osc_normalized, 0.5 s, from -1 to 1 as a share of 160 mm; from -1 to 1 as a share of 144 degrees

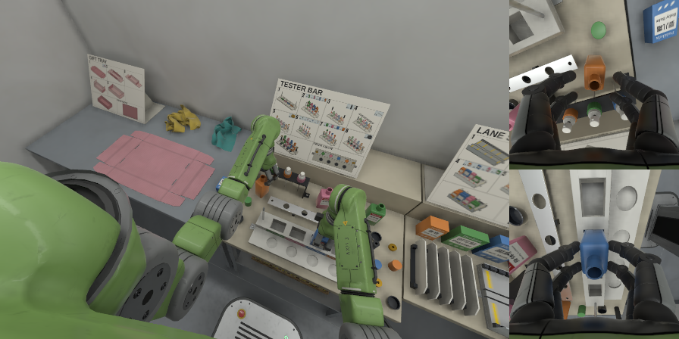R 443 -81 106, 0 0 -100, -100 1 0, 37, tips 18 -26 146, 18 27 146, -18 27 146, -18 -26 146. L 579 203 141, 0 0 -100, 37 93 0, 53, tips 18 35 146, 18 -35 147, -18 -35 147, -18 35 147. Base. Camera 102 30 847, 55 24 -80, 40 -92 0

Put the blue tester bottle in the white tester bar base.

[0.000, 0.000, 0.000, 0.000, 0.000, 0.000, 0.18, 0.000, -0.055, 0.002, 0.000, 0.044, 0.002, 0.000, 0.047, 0.000, 0.000, -0.050, 0.002, 0.004, 0.000, -0.235, 0.000, 0.000, 0.000, 0.16, 0.000, 0.000, 0.000, 0.000, 0.000, 0.000, 0.000, 0.000, 0.000, 0.000, 0.000, 0.000, 0.000, 0.000, 0.000]
